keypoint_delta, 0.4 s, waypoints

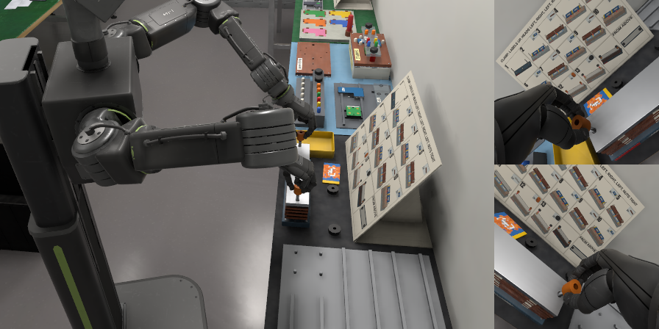R 118 780 869, 0 100 1, 99 0 -11, 15, tips 13 25 104, 20 52 105, 5 52 105, -8 36 47, -18 35 43. L 143 780 1095, 2 100 1, -99 1 11, 15, tips 13 -25 104, 19 -52 105, 6 -53 105, -9 -35 47, -18 -35 43. Base. Camera 899, -1 63 78, 100 1 0

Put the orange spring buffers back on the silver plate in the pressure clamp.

R500512499514501499486501502t501512496i499494498m500494498r500500500l500500500 L500513500514499499486500502t500490497i499505498m500505498r500501500l500500500 B500500500
